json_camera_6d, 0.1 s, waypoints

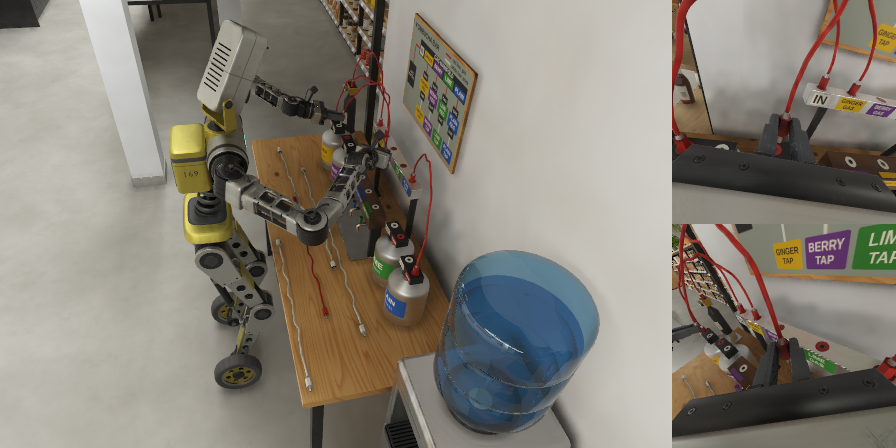R 166 -250 1693, 47 -27 84, 86 36 -36, 16. L 20 -433 1982, 95 13 28, 13 67 -74, 16. Base. Camera 1321, 4 -74 -67
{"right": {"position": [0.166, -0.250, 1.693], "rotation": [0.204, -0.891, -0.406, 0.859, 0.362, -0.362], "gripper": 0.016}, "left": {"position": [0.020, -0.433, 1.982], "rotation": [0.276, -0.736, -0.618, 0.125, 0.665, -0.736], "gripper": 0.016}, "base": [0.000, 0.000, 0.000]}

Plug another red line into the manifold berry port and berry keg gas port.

{"right": {"position": [0.200, -0.310, 1.747], "rotation": [0.245, -0.848, -0.470, 0.712, 0.486, -0.506], "gripper": 0.000}, "left": {"position": [0.043, -0.418, 1.995], "rotation": [0.299, -0.739, -0.603, 0.168, 0.663, -0.729], "gripper": 0.000}, "base": [0.000, 0.000, 0.000]}
